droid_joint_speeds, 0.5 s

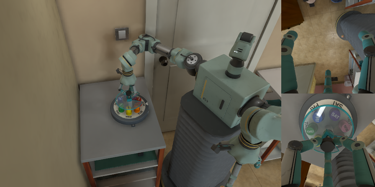R joints 60 80 -51 125 134 -124 -77, 347 -410 979, 0 0 -100, -95 30 0, 30, tips 0 -24 145, 19 11 145, -20 11 145. L joints -14 130 42 115 -82 111 -81, 337 301 1220, 0 0 -100, 0 -100 0, 142, tips 0 82 147, 71 -41 147, -71 -41 147. Torso joints 370. Base. Camera 799 439 1930, -38 -60 -71, -85 53 0

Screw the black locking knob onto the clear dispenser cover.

[-0.14, 0.00, -0.01, -0.01, -0.19, 0.16, -0.11, 0.90, 0.000, 0.000, 0.000, 0.000, 0.000, 0.000, 0.000, 0.000, 0.000, 0.00, 0.00, 0.00, 0.00, 0.00, 0.00, 0.00, 0.00, 0.000, 0.000, 0.000, 0.000, 0.000, 0.000, 0.000, 0.000, 0.000, 0.000, 0.000, 0.000, 0.000]
